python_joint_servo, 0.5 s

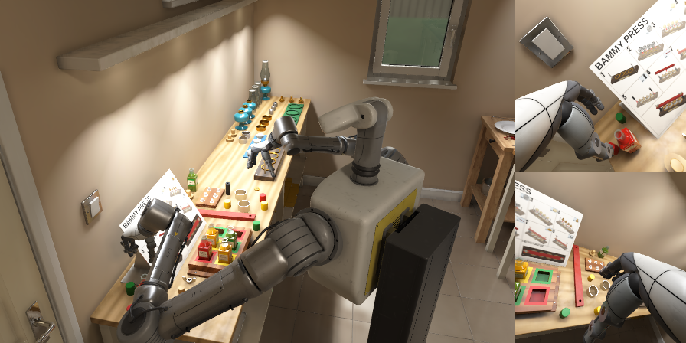R joints 47 61 -41 126 47 -88 65, 625 -252 1149, 0 0 -100, 100 0 0, 104, tips 9 -10 133, 25 112 135, 7 113 135, -11 113 131. L joints 33 53 -36 119 30 -90 68, 634 312 1055, 0 -1 -100, -96 -27 0, 66, tips 12 -10 134, 26 -91 135, 7 -92 136, -11 -44 72. Torso joints 852. Base. Camera -333 807 1915, 60 -65 -48, -74 -68 0
right.servo_j([0.825, 1.057, -0.717, 2.207, 0.812, -1.540, 1.126])
right.gripper.move(0.104)
right.move_thumb(0.009, -0.010, 0.133)
right.move_index(0.025, 0.112, 0.135)
right.move_middle(0.007, 0.113, 0.135)
right.move_ring(-0.011, 0.113, 0.131)
left.servo_j([0.569, 0.929, -0.623, 2.083, 0.524, -1.569, 1.181])
left.gripper.move(0.066)
left.move_thumb(0.012, -0.010, 0.134)
left.move_index(0.026, -0.091, 0.135)
left.move_middle(0.007, -0.092, 0.136)
left.move_ring(-0.011, -0.044, 0.072)
torso.move(0.852)
base.move(0.000, 0.000, 0.000)

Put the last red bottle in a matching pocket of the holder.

left.servo_j([0.482, 0.878, -0.678, 1.979, 0.393, -1.427, 1.174])
left.move_thumb(0.012, -0.009, 0.134)
left.move_index(0.026, -0.092, 0.135)
left.move_ring(-0.011, -0.043, 0.071)
